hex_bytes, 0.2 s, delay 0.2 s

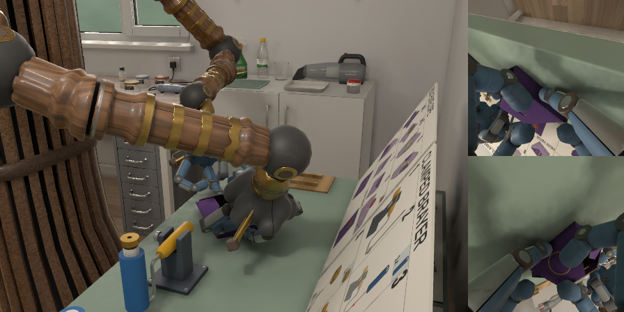R 14 459 819, -20 79 58, -25 -62 75, 16, tips 0 -1 179, 34 0 133, 0 35 132, -34 0 132. L -39 462 973, 23 67 -70, -22 74 63, 14, tips 0 -1 178, 34 0 132, 0 -34 132, -34 0 132. Base. Camera 475, -1 35 94, 100 2 0

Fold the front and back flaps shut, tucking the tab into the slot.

7F98157F97CF7EC7F1EA98008008008008008008008008008008008008007FF80E800800800E96800800800800800800800800800800800800800800800
